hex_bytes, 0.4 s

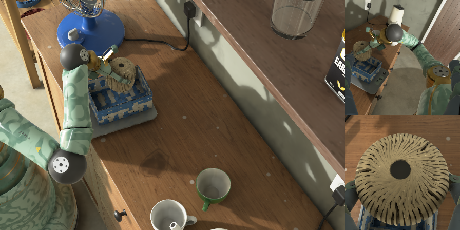R -109 1088 874, 56 74 36, 55 -1 -83, 65, tips 0 -38 97, 0 37 97. L -397 852 1020, 64 15 -75, -71 -26 -65, 83, tips 0 50 96, 0 -49 97. Camera 2046, 2 83 56, 100 -2 0

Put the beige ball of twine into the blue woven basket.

7B67CA8138128067F9662800800800800800800800800800800800800000800800800800800800
